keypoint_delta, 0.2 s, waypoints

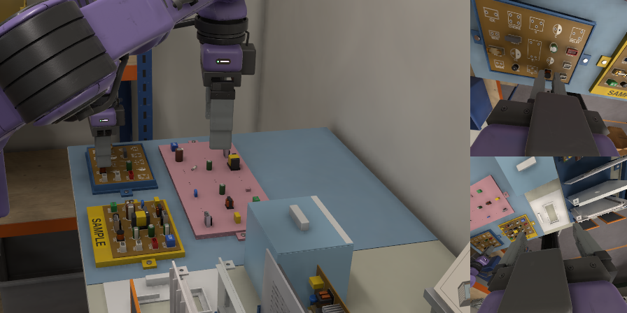R -8 369 861, 0 100 0, 9 0 -100, 94. L -251 633 1271, 0 100 0, 29 0 -96, 18. Base. Camera 1484, 2 44 90, 100 -4 0

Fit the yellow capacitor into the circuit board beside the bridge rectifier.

R500500500 L529486483505501503494501498 B500500500
